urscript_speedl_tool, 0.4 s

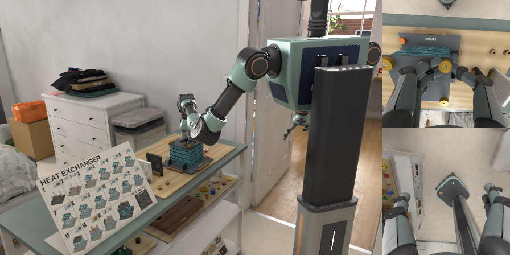R 571 632 1528, 0 100 -1, 91 0 -42, 126, tips 0 -80 143, 12 78 144, -12 79 144. L -34 606 1441, 0 100 1, -58 1 -81, 14, tips 0 16 144, 12 -17 145, -12 -12 145. Base. Camera 759, -1 33 94, 100 3 0

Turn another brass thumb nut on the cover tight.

speedl(in_tool([0.000, 0.000, 0.000, 0.00, 0.00, 0.00]), a=5) # right
rq_move(0) # right
set_thumb([0.000, 0.000, 0.000]) # right
set_index([0.000, 0.000, 0.000]) # right
set_middle([0.000, 0.000, 0.000]) # right
speedl(in_tool([-0.001, 0.000, 0.000, -0.02, 0.01, 0.14]), a=5) # left
rq_move(255) # left
set_thumb([0.000, 0.000, 0.000]) # left
set_index([0.000, 0.000, 0.000]) # left
set_middle([0.000, 0.000, 0.000]) # left
set_base([0.000, 0.000, 0.000])
